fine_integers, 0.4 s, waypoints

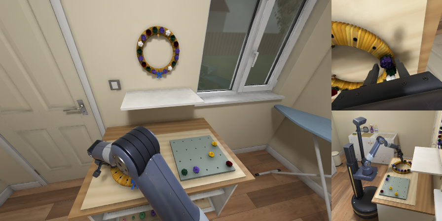R 505 382 71, 34 0 -94, -1 100 0, 47. Base. Head -10 30. Camera 30 139 691, 85 -15 -50, -17 -98 0
50492,38245,7077,-132,27981,5,4658,0,0,0,-1750,5238

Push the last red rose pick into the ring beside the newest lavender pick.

49779,33951,11615,-121,27965,27,4658,1,13,-2,-1751,5242
